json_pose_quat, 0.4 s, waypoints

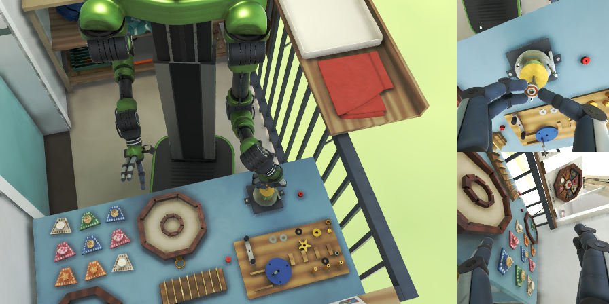R 392 -169 153, 99 7 -15, 16 -26 95, 126, tips 0 -75 146, 12 74 147, -12 74 147. L 386 333 125, 0 0 -100, 15 99 0, 13, tips 0 15 129, 12 -15 130, -12 -14 131. Base. Camera 1023 140 1674, -45 2 -89, -1 100 3
{"right": {"position": [0.392, -0.169, 0.153], "rotation": [0.378, 0.586, 0.479, 0.533], "gripper": 0.126, "thumb": [0.000, -0.075, 0.146], "index": [0.012, 0.074, 0.147], "middle": [-0.012, 0.074, 0.147]}, "left": {"position": [0.386, 0.333, 0.125], "rotation": [0.002, 0.074, 0.997, 0.001], "gripper": 0.013, "thumb": [0.000, 0.015, 0.129], "index": [0.012, -0.015, 0.130], "middle": [-0.012, -0.014, 0.131]}, "base": [0.000, 0.000, 0.000]}

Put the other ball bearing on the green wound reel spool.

{"left": {"position": [0.386, 0.334, 0.122], "rotation": [-0.001, 0.079, 0.997, -0.003], "gripper": 0.009, "thumb": [0.000, 0.014, 0.128], "index": [0.012, -0.014, 0.130], "middle": [-0.012, -0.012, 0.130]}}
